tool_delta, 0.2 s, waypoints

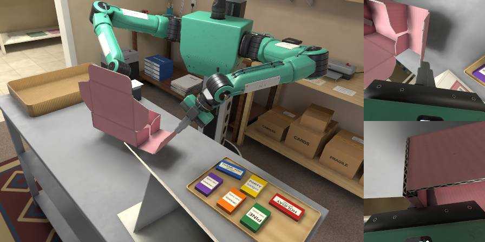R -292 624 959, -29 84 -47, 86 1 -51, 9. L 22 547 785, -59 81 -2, 71 50 -50, 0. Base. Camera 1528, 3 55 84, 100 -6 0

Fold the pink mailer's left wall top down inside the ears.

R500500500500500500491 L512524535521516492501 B500500500
